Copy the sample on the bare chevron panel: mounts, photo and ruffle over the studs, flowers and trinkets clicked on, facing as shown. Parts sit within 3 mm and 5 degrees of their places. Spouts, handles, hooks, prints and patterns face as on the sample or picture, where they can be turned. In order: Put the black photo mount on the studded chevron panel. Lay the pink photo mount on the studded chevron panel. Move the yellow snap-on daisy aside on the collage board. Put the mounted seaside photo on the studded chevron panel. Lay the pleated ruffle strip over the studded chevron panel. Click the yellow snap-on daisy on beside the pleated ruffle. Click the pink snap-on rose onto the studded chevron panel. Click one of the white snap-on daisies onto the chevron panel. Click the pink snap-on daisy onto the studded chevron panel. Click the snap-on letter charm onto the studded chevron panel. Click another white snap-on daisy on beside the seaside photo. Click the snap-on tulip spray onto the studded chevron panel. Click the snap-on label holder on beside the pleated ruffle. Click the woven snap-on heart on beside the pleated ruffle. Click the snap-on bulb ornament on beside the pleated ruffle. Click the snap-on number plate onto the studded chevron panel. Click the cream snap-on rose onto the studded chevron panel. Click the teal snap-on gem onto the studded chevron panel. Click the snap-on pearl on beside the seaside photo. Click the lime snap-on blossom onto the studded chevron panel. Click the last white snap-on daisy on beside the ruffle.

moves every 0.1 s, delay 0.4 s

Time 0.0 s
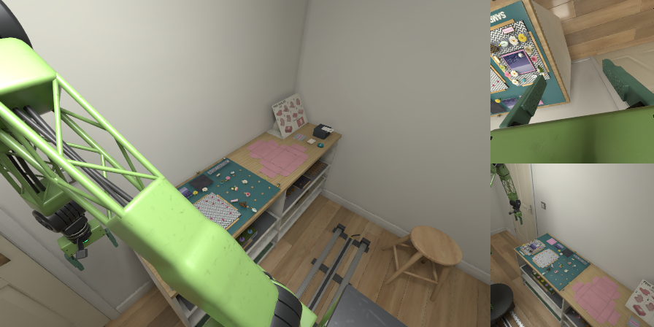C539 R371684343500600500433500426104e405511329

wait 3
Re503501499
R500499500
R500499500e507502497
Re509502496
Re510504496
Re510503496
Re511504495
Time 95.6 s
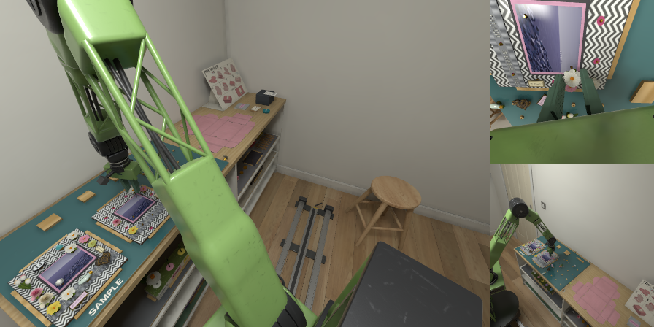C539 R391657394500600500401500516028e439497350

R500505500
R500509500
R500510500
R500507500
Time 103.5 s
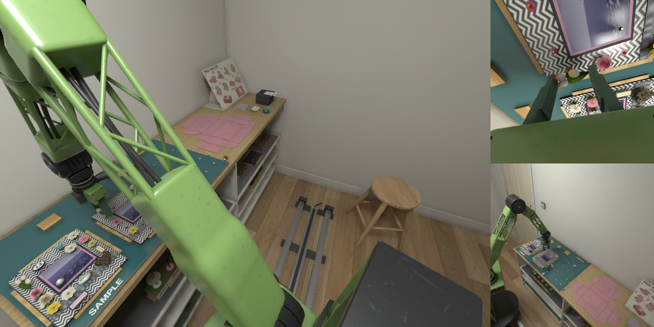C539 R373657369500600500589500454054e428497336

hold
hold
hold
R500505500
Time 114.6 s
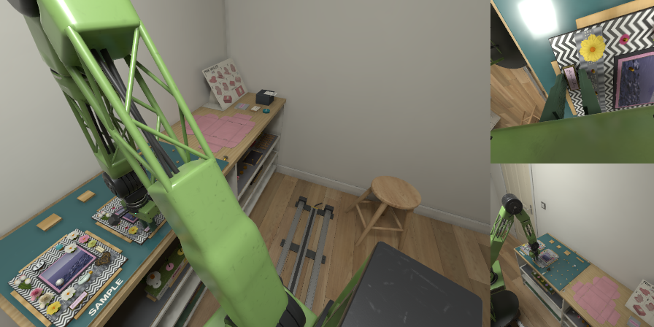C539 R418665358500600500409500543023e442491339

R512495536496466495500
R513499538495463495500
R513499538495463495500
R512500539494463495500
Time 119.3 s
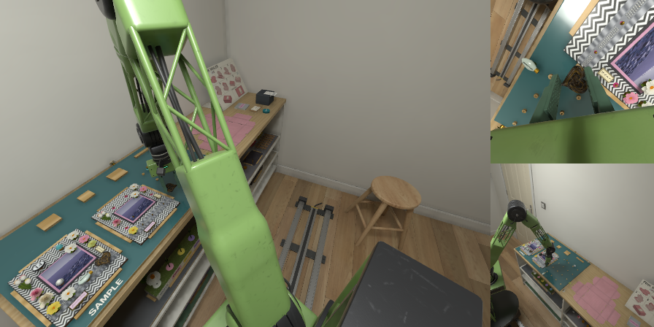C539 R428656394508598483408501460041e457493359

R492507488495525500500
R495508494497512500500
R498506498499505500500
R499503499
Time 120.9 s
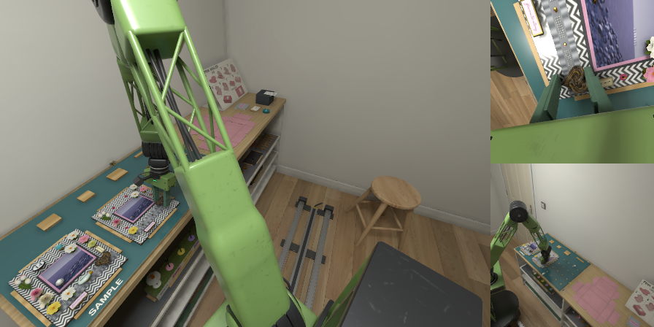C539 R420663382488596476410500545041e455495361

R500500500
hold
R500499500
hold
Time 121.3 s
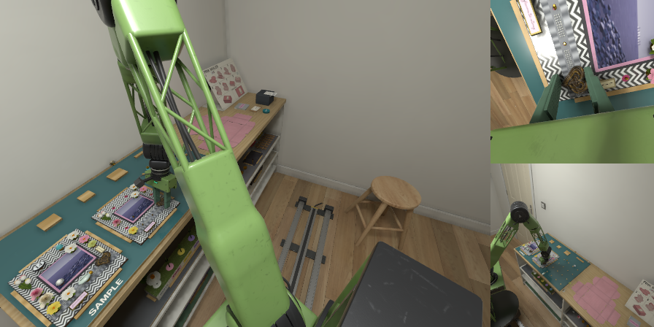C539 R420664382488596476410500544041e454496362

hold
R500500500500500500510
R500500500500500500507
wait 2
R500496500
R500490500
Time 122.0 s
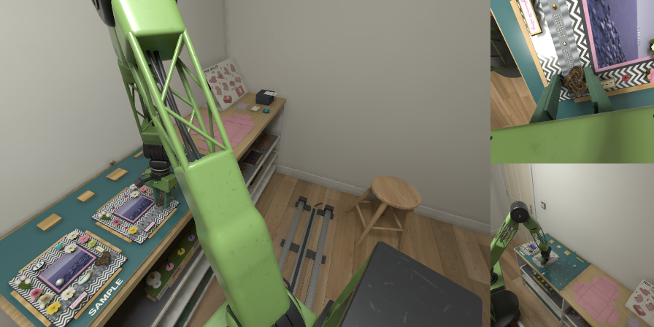C539 R420664382487596476410500545043e454496362

R503484501501496500500
R507480504502490501500
R515484508505480503484
R524492513509468505500
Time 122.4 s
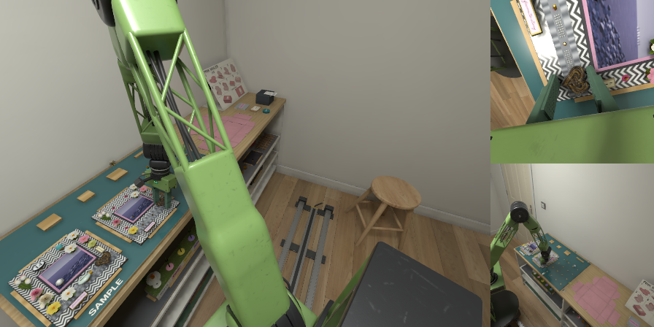C539 R420663382488596476410500545048e455496362

R531499517511458505500
R533500519512454504500
R534501519511452502500
R535501518511450501500
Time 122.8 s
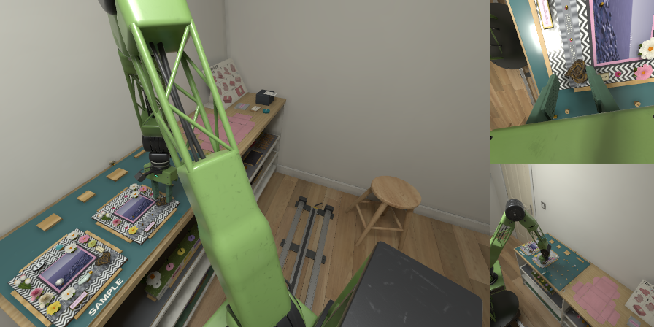C539 R423656384489597478405496530047e460491357

R534502518510452500500
R531502517509457498500
R523505513506466498500
R514507508504480498500
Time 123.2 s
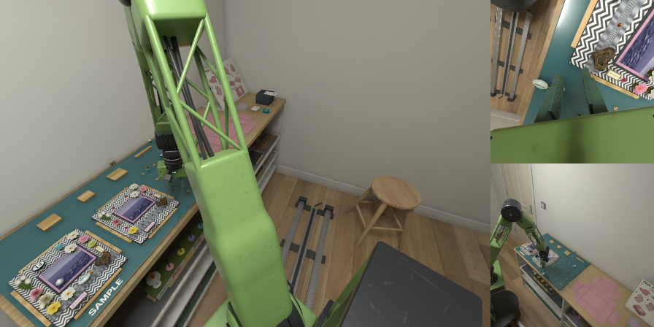C539 R437656392494599488407490465032e467489357

R507507504502491499500
R502505501
R501502500500499500500
hold
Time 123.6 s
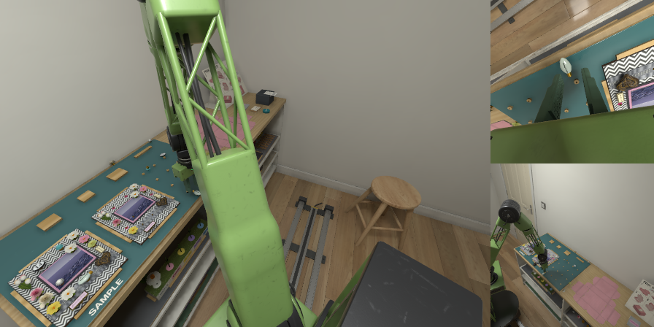C539 R449657399499600498446498416032e472488358

hold
hold
R500506500500501500500
R500512499500502500500
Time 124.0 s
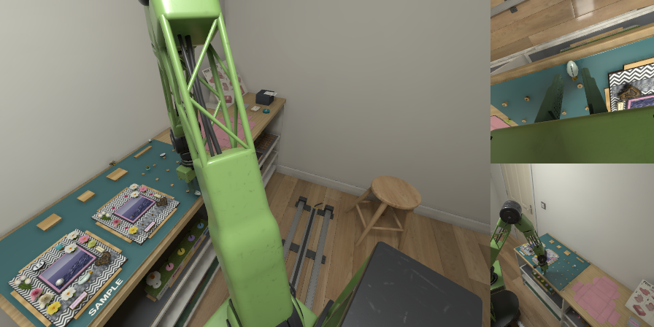C539 R451659400500600500453500412032e472489360

R499516499
R500516499
R500513500
R500508500
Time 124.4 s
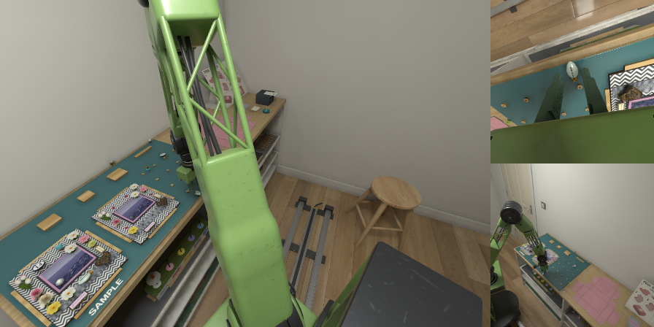C539 R451661400500600500453500412032e472490361

R500503500
hold
hold
R500499500500500500481
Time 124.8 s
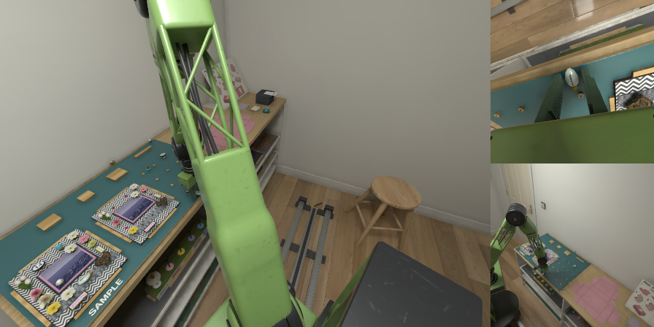C539 R451667399500600500452500412032e469494367

hold
R500500500
hold
hold
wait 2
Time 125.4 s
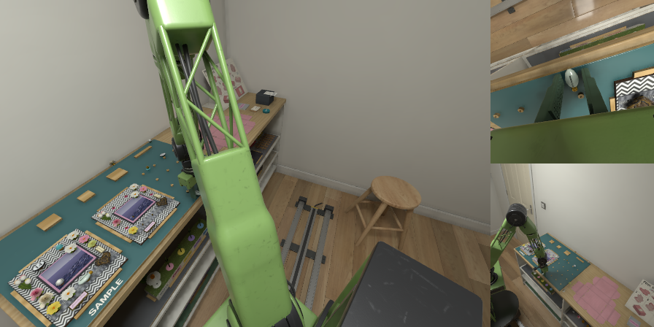C539 R451667399500600500452500412032e468494367

hold
hold
hold
R499495499500501500500
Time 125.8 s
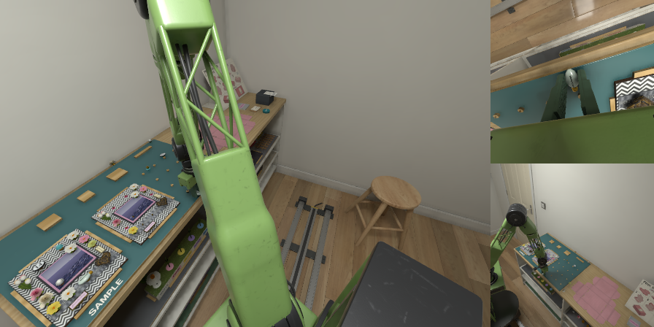C539 R451667399500600500452500412020e468494367

R496489497500504500500
R489479492500512500500
R481473487500521500500
R476479481500528500500
R473490479500532500500
R472496479500533500500
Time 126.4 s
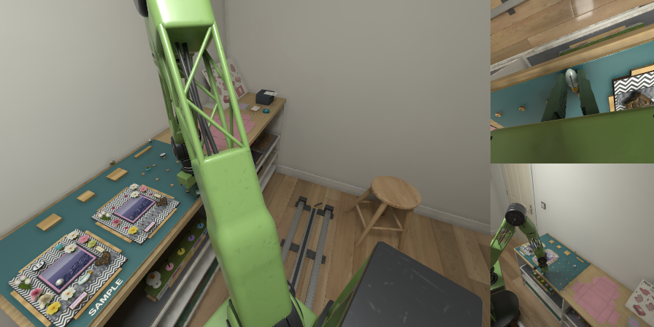C539 R450665399500600500450500414019e469493365

R472497479500533500500
R472499479499533500500
R471501479499533500500
R471500478500533501500
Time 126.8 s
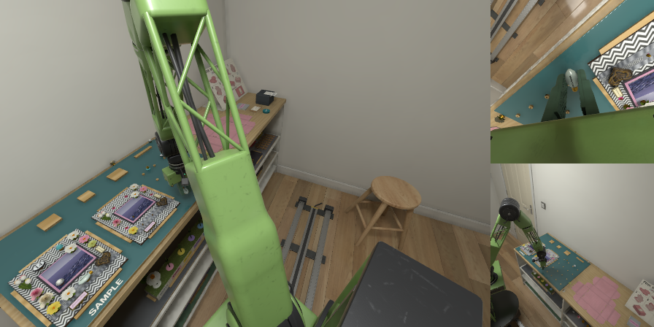C539 R441657392500600500421500439019e466487353

R471500478500534501500
R472502479500533500500
R474506480500531500500
R481508486500522500500
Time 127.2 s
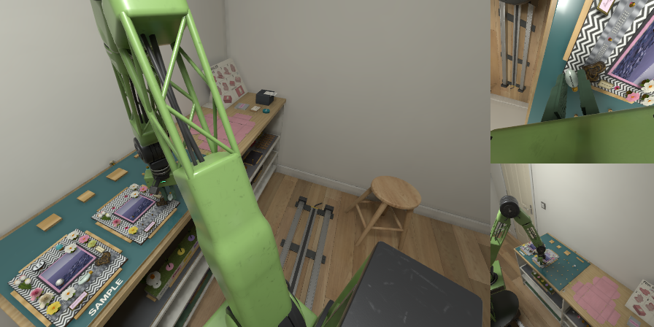C539 R429656383501600500401501483019e459487347

R490508493500512501500
R496506497500505501500
hold
hold
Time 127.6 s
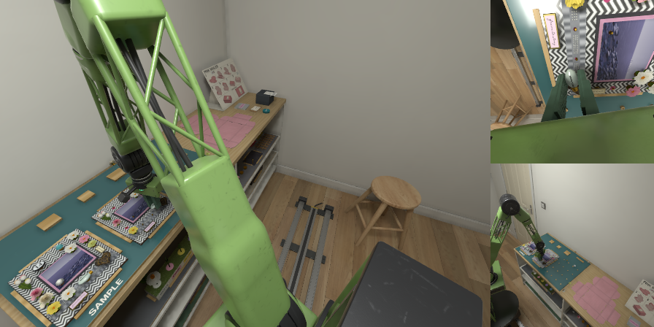C539 R417657373501600500405500530019e451488342

hold
hold
R500505500
R499509500
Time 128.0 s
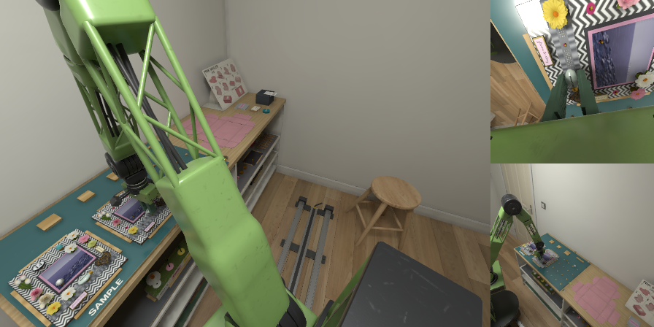C539 R414660371500600500409500541019e447490342

R499510500
R500508500
R501509500
R500509500
R500506500
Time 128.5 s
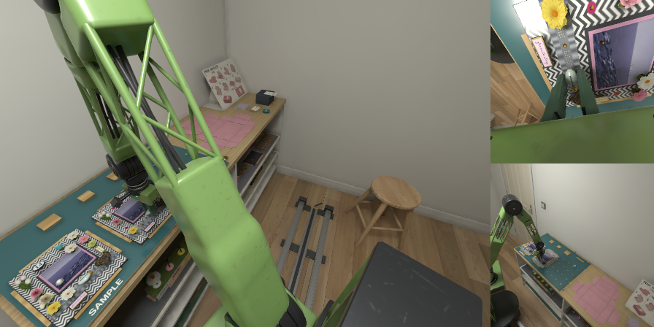C539 R414662371500600500409500541019e446491343

hold
R500503500
R500501500
hold
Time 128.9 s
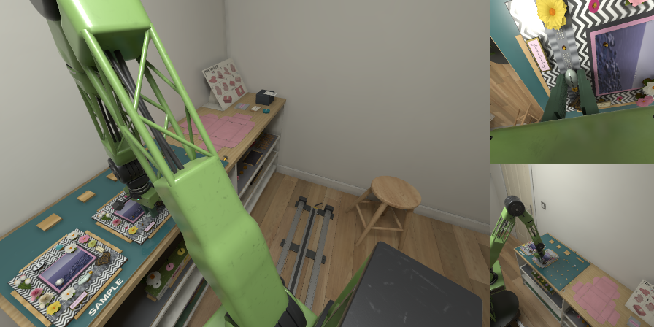C539 R414665371500600500409499541020e443493345

hold
R500500500500500499510
R500500500500500499507
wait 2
R500497500
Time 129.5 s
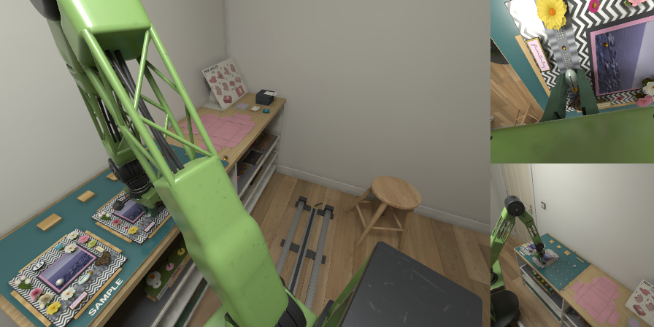C539 R414665371499600500409499541019e443493345

R500491500
R499484504499499500500
R498479511499496500500
R495483525499491500516
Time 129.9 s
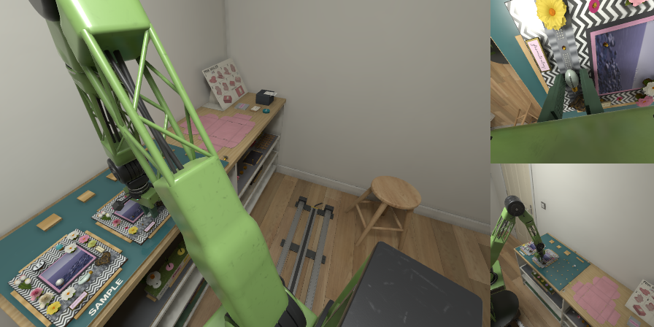C539 R414665371500600500409500541027e443493345

R492491540499485499500
R489499554498480498500
R487500561498478498500
R487500564498477499500
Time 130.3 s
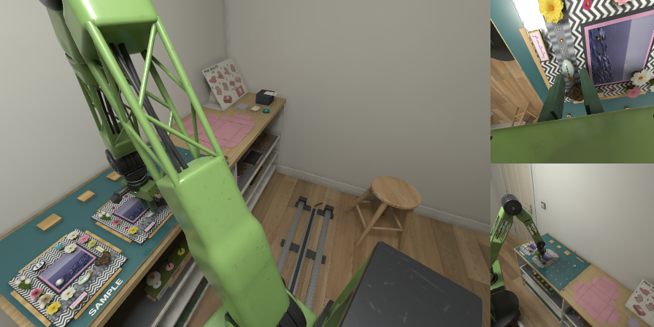C539 R414659373500600500408500539027e448490342

R487501564498476499500
R487501564498476499500
R487500564498476499500
R487500565498476500500
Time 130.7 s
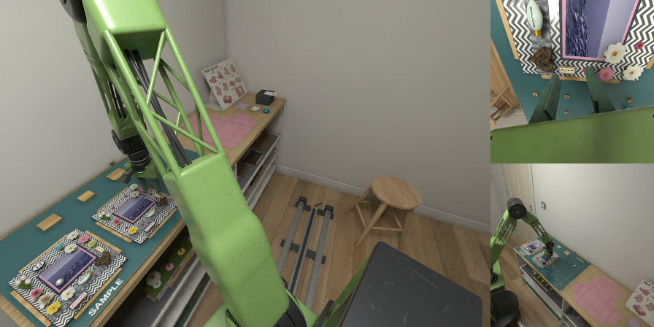C539 R409656398503600497400503508043e448494353

R487500564497476500500
R486501564497476500500
R486501564497476500500
R488501560497478500500
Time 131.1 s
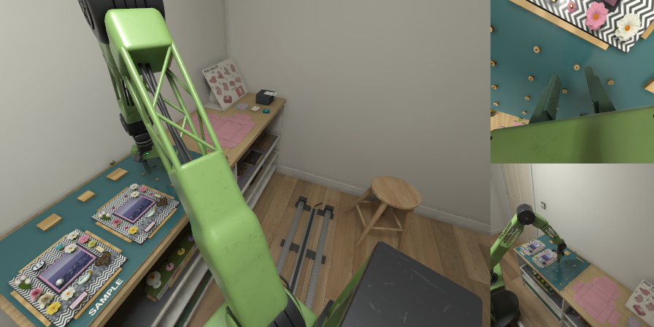C539 R403656425506600494404504473043e445504368

R489501554498480500500
R492502540498485500500
R495505523499492500500
R497506510500496500500
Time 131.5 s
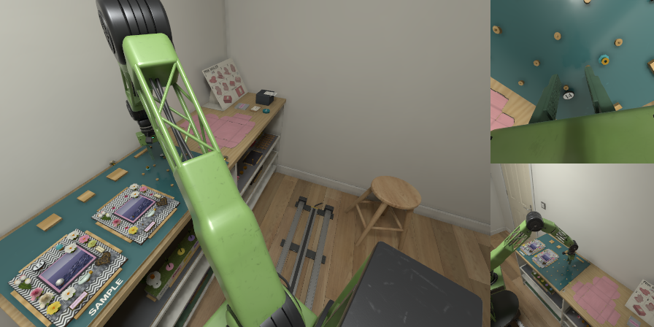C539 R397656452509599491419502441043e442516384

hold
R500501501
R500500500
hold
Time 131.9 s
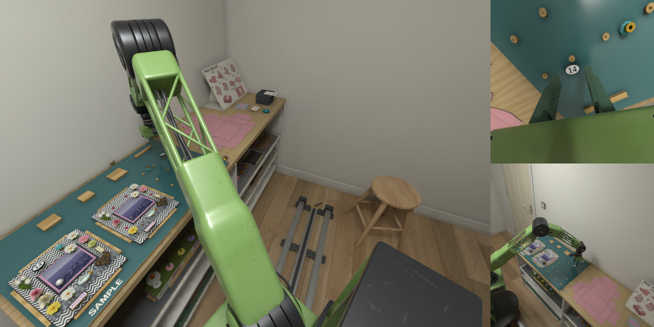C539 R394658467511599490432500427043e440528394

hold
hold
hold
R500506499
R501513498500499500500
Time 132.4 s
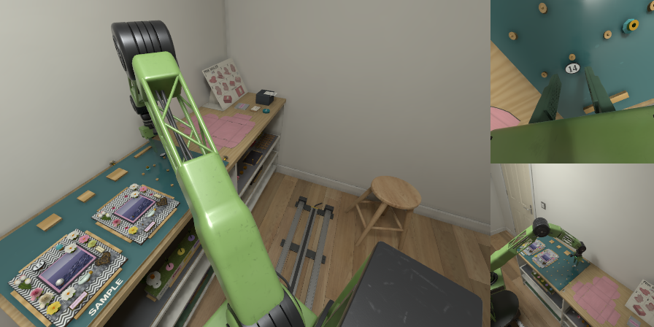C539 R394658468511599491432500426043e439529395

R501518498
R501517498
R501514499
R501509499
R501504499
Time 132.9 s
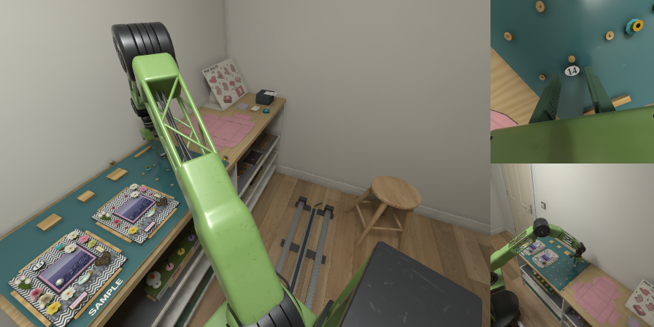C539 R394662467511599491433500426043e439529395

hold
hold
R500500500500500500482
hold
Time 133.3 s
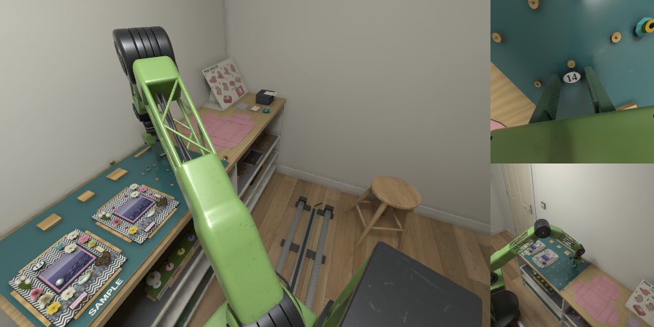C539 R395667466511599491433500426043e438532397

hold
hold
hold
hold
R500500500500500500493
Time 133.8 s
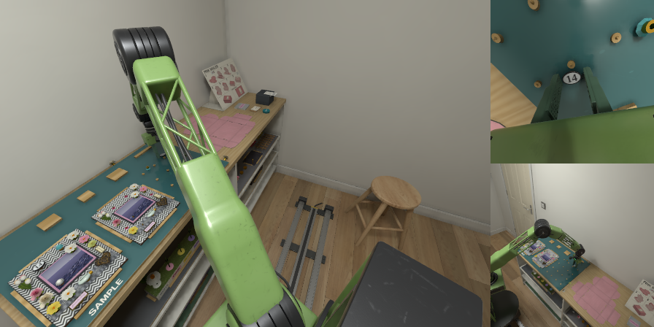C539 R395667466511599491433500426033e438532397

R500500500500500500504
hold
hold
hold
hold
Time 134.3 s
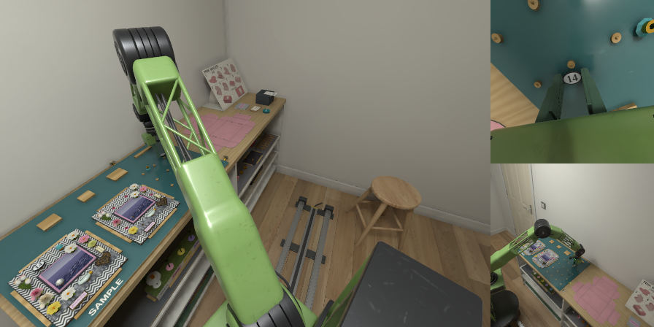C539 R395667466511599491433500426030e438532397

R500494500
R500487499500501500500
R498477493501507500500
R496473485502514500500
R493478473504525500500
R491490464505534500500
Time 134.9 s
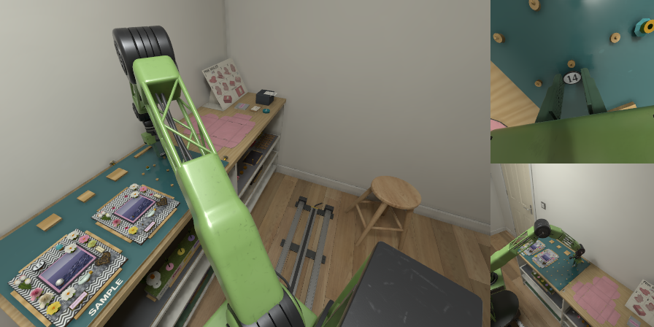C539 R395665466511599491433500426031e438531397

R489498460504537500500
R489499460504538501500
R490500461504538501500
R490500460503538501500
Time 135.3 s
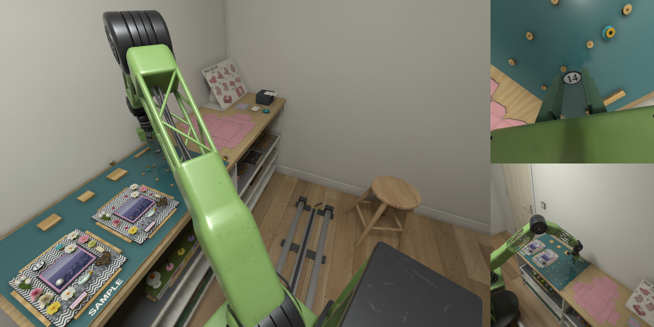C539 R393656458508599492415503447031e439523390

R489500461503538502500
R489500461503538502500
R490499461502538502500
R490500462501537502500
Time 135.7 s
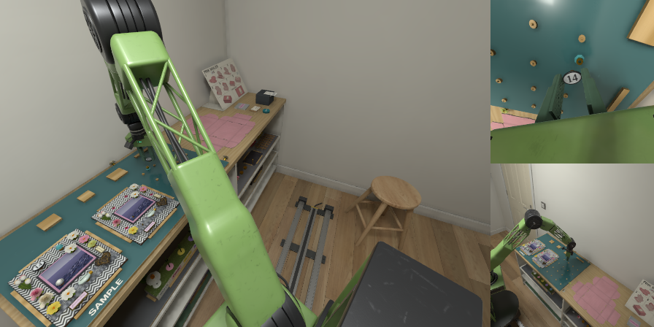C539 R388656441504600496400504501031e438515379

R491499463501537503500
R490500462501537503500
R490500462500536503500
R490500463499535503500
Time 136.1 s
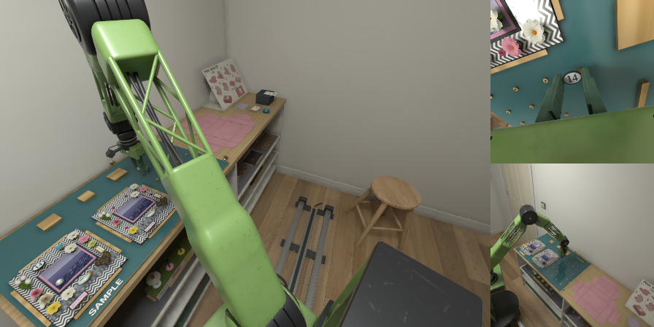C539 R384656424499600499416500554031e437508368

R490500464499535504500
R490499464499536504500
R490500463499536504500
R491502463499535504500
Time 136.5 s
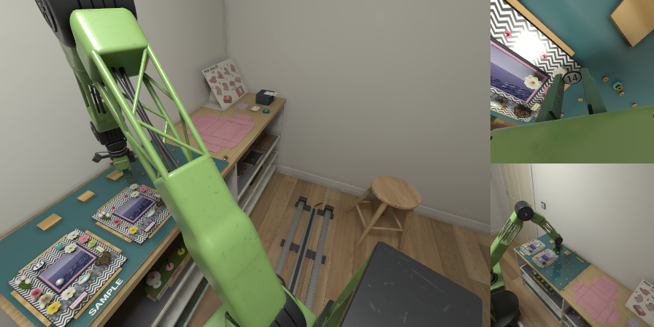C539 R380656408495600501455496589031e435503358

R491504464498534504500
R492506468498531504500
R494509479498520503500
R497508490499510501500
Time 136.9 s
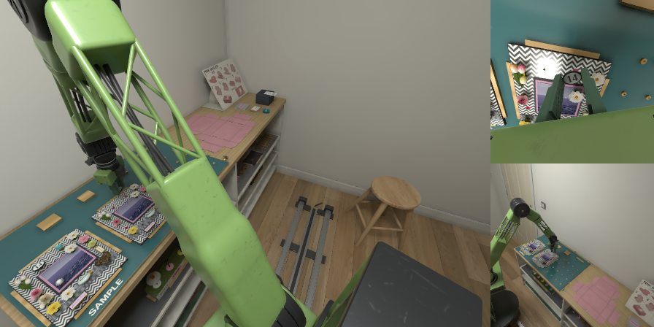C539 R376656392490599504507496600031e434499349

R499506498
R500502499500501500500
R500500499
hold
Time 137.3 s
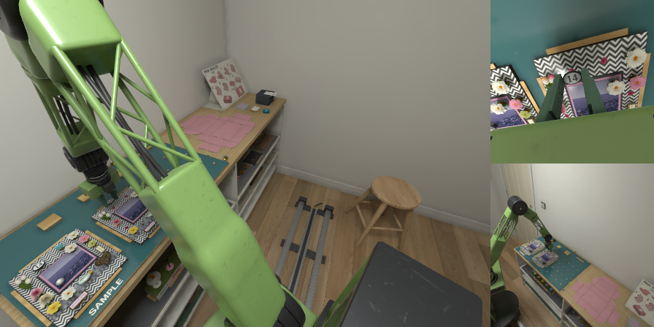C539 R373659381488599506542500591031e431498342

hold
hold
R500504500
R500508500
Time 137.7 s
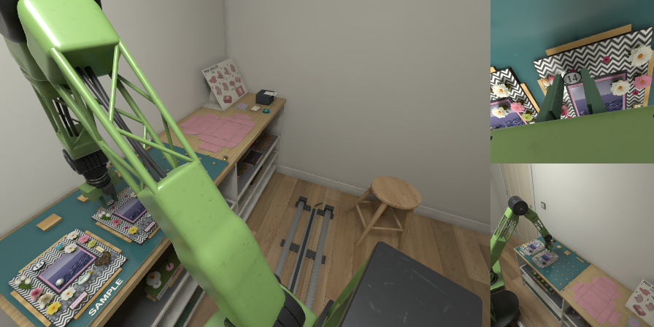C539 R372660381488599506544500590031e430499342

R500510500
R500508500
R500509500
R500510500
R500507500
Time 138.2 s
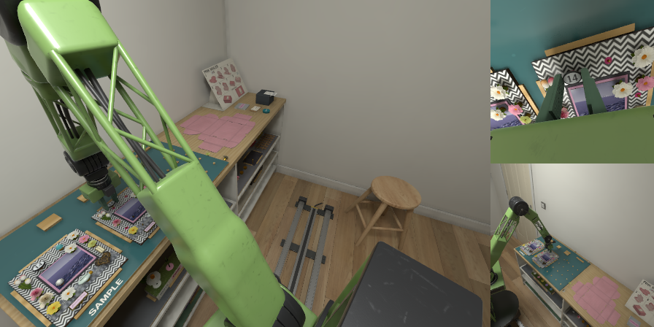C539 R373662381488599506544500590031e429500343

R500504500
R500502500
R500500500
hold
